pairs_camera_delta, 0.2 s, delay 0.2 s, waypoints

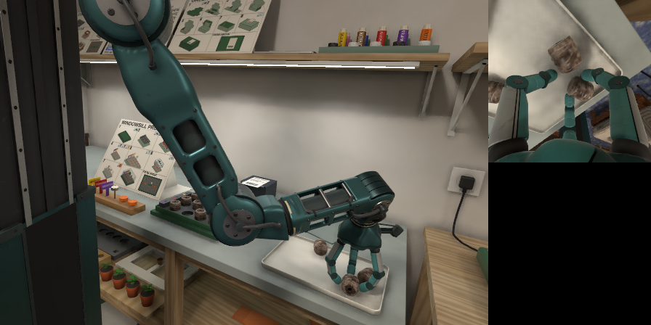R 249 268 647, -8 97 23, -37 18 -91, 46, tips 0 -31 152, 27 16 153, -27 16 152. Base. Camera 421, 7 -97 -24

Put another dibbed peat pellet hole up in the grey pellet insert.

position x=-1 y=-2 z=-4 rotation rx=+7.9 ry=+1.4 rz=-3.3 grip=+1 thumb thumb_x=+0 thumb_y=+1 thumb_z=+0 index index_x=+0 index_y=+1 index_z=+0 middle middle_x=+0 middle_y=+0 middle_z=+0 | base forward=+0 left=+0 turn_left=+0.0
